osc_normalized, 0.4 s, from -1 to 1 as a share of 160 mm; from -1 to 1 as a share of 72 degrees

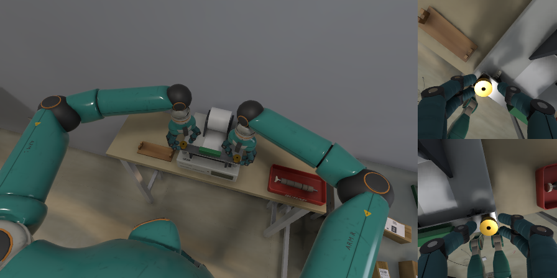R 496 -108 913, 0 0 -100, -17 -98 0, 33, tips 0 -25 146, 12 24 146, -12 25 147. L 496 87 915, 2 -1 -100, 61 -79 2, 33, tips 0 24 145, 12 -25 147, -12 -27 147. Base. Camera 107 -89 1586, 54 12 -84, 27 -96 4

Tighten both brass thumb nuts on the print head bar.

[-0.009, -0.006, 0.034, 0.000, 0.000, 0.431, 0.46, 0.000, 0.000, 0.000, 0.000, 0.000, 0.000, 0.000, 0.000, 0.000, -0.012, 0.016, 0.025, -0.011, 0.007, 0.433, 0.45, 0.000, 0.006, 0.000, 0.000, 0.000, 0.000, 0.000, 0.014, 0.001, 0.000, 0.000, 0.000]
